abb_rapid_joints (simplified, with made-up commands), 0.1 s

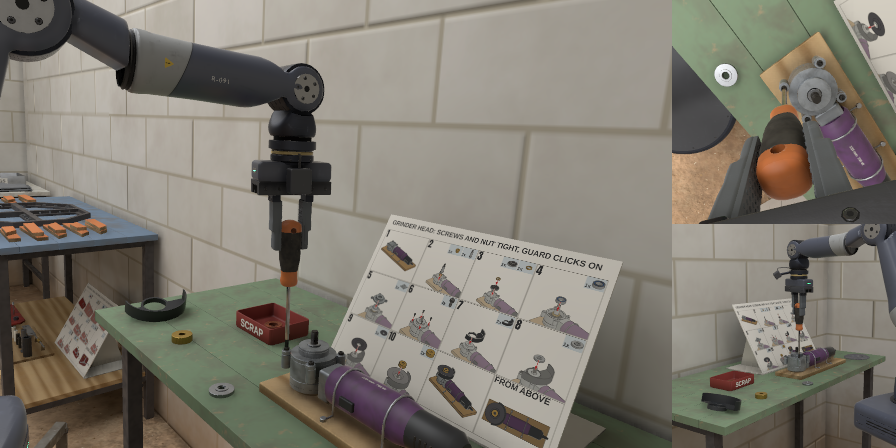R joints -14 29 65 0 86 100, 531 119 248, 1 0 -100, 100 8 1, 31. Torso joints 453. Camera 348 -617 411, 32 93 -17, 95 -32 6
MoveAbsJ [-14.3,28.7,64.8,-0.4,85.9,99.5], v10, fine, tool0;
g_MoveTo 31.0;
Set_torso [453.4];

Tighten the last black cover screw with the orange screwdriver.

MoveAbsJ [-14.1,29.1,64.6,0.0,85.8,128.8], v20, fine, tool0;
g_MoveTo 0.2;
